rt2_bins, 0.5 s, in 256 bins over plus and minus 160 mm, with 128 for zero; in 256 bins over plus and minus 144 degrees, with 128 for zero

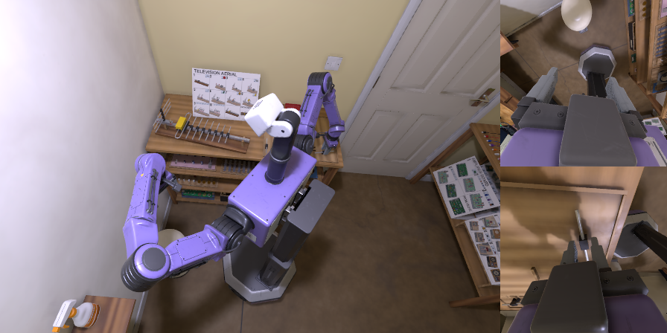R 10 -610 40, 0 1 -100, -73 69 0, 29. L 380 250 323, 0 0 -100, 0 -100 0, 94. Base. Camera -123 451 1233, 29 -47 -83, -80 -59 6

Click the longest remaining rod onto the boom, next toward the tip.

0 128 128 124 128 128 128 177 128 128 128 128 128 128 0 128 128 128
